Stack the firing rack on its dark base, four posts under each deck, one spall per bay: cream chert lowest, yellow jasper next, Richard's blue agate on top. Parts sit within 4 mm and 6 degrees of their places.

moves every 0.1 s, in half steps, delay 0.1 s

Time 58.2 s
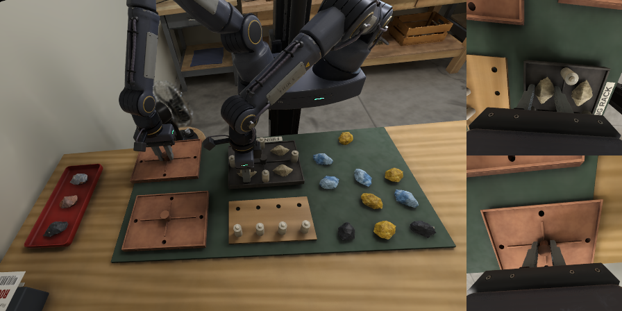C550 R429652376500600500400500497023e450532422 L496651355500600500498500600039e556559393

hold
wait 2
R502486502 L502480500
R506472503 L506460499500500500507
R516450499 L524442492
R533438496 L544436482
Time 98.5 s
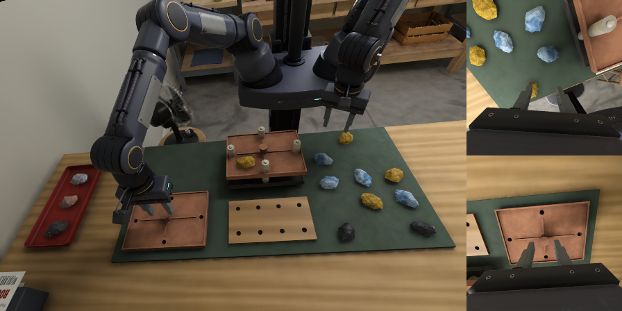C550 R440641322500600500400500498039e457554394 L566637382500600500415500552048e603518417

L558538525500524500500
L539528518
L524518511500502498507
L511510504500500498500
hold
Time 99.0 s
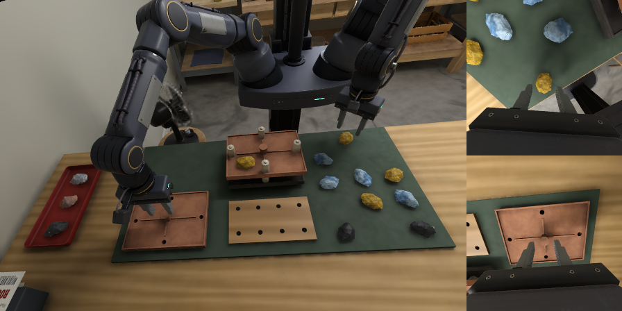C550 R440641322500600500400500498039e457554394 L578645387500600500424500564048e608520416

L502500500
L504500501
hold
hold
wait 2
L501530506500496500500
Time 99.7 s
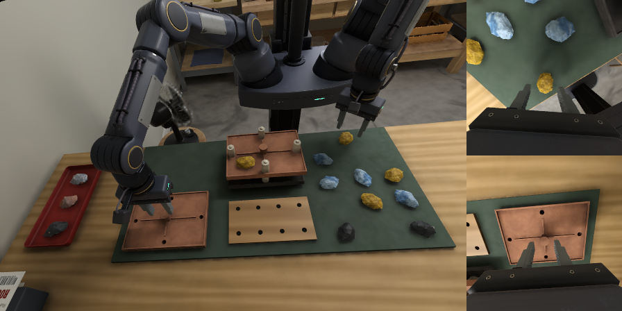C550 R440641322500600500400500498039e457554394 L578645386500600500423500564055e608520415

L500556508500490502500
R502498500 L501554506
L502536502500498500460
L502516502498500500460
L502502502498500500460
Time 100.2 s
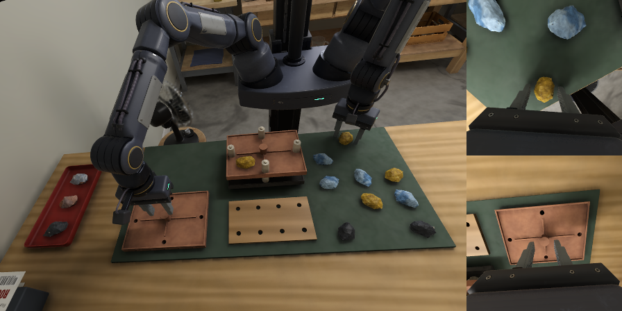C550 R440641322500600500400500498039e457554393 L578656387500600500421500561055e602525407

hold
hold
L500498500500500500460
L500498502500500500490
L502498502500500500490
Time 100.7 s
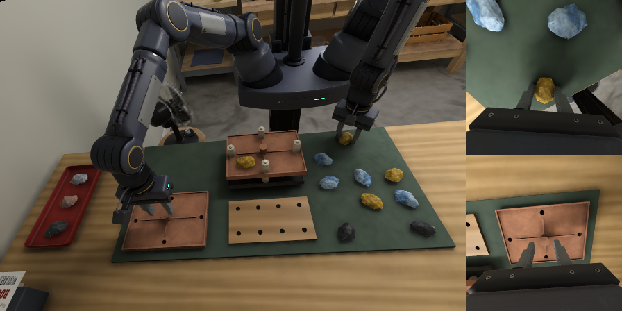C550 R440641322500600500400500498039e457554394 L578656387500600500421500561040e601525407

L502498502500500500490
hold
hold
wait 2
L498482502
L490462500500502500500
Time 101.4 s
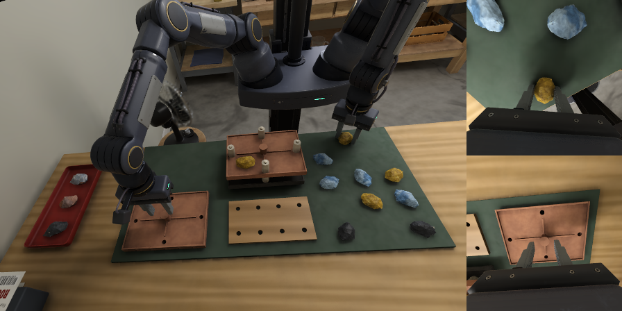C550 R440641322500600500400500498039e457554394 L578655387500600500421500561040e601525407

L469444494500512500500
L443432487500524500500
L426428484500534500500
L418428482500536500500
L414430482500536502500
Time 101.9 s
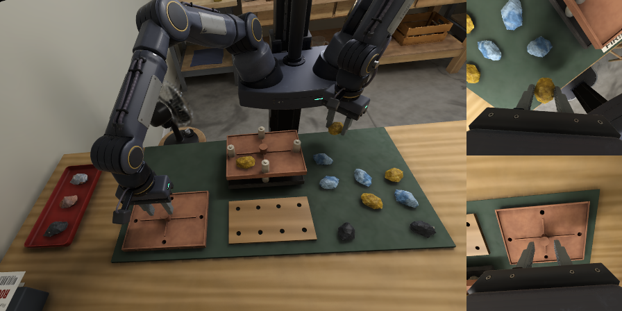C550 R440641322500600500400500498039e457554393 L564639384501600500434501575040e604520414

L410434481500536502500
L408442481500536500500
L402448480500536500500
L400466479500536500500
L400486479500536500500
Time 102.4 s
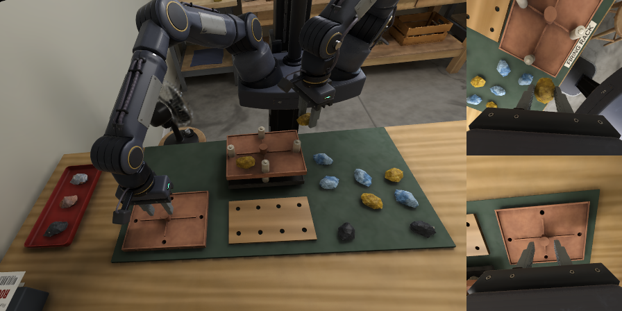C550 R440641322500600500400500498039e457554393 L539623379500600500463500593040e597521413

L422522483500536502500
L451548489500536502500
L476550496500532502500
L492534500498526502500
L502516502498514502500
